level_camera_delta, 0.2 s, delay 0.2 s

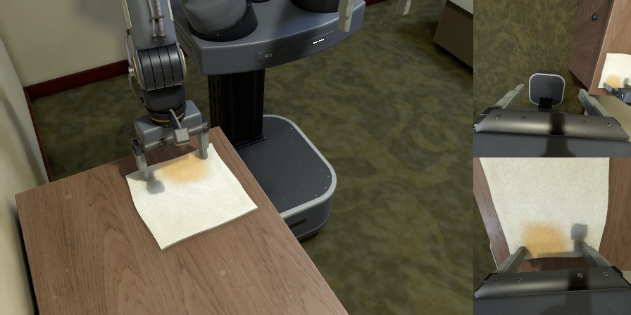R -125 655 607, 0 100 -1, -88 0 -47, 110. L 225 396 700, 0 100 0, -90 0 -44, 110. Camera 1470, -1 73 69, 100 1 0

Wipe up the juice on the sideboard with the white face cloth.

R495503511501500500501 L500500500500500500500
